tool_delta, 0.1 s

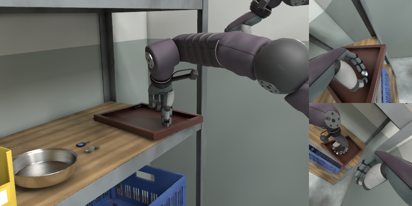R 254 136 1020, 0 100 0, -84 0 55, 0, tips 14 38 138, 21 47 141, 4 45 140, -13 47 136, -27 49 121. L 31 322 994, 0 100 0, 0 0 -100, 25, tips 14 -22 139, 24 -62 140, 6 -62 140, -9 -32 69, -22 -32 62. Camera 341, -1 25 97, 100 2 0

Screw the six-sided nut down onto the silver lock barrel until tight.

R500500500500500500501t501501500i500498499m500500499r500500500l500500500 L500500501501499464501t502500500i500499500m500500500r500500501l500500501
